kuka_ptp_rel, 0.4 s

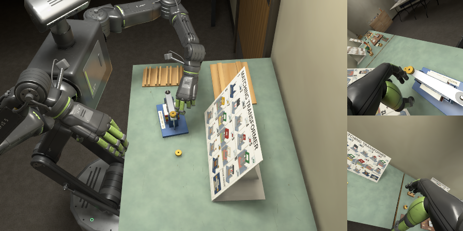R joints 36 115 14 107 117 -94 22, 287 -400 500, 0 0 -100, 100 0 0, 96, tips 15 -12 123, 21 106 124, 4 106 125, -13 107 122, -28 104 102. L joints 81 43 -91 107 106 -56 -43, 399 65 123, 0 0 -100, 15 99 0, 42, tips 15 -17 124, 24 -76 125, 6 -74 125, -10 -40 66, -21 -39 60. Torso joints 445. Base. Camera 610 -888 1234, -17 62 -77, 98 19 -6

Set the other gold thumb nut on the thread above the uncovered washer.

R: PTP_REL {A1 0.03, A2 0.05, A3 0.04, A4 0.27, A5 0.04, A6 0.07, A7 0.22}
L: PTP_REL {A1 1.04, A2 -2.08, A3 -2.28, A4 4.56, A5 -3.96, A6 3.40, A7 7.33}
L: GRIP(43.1)
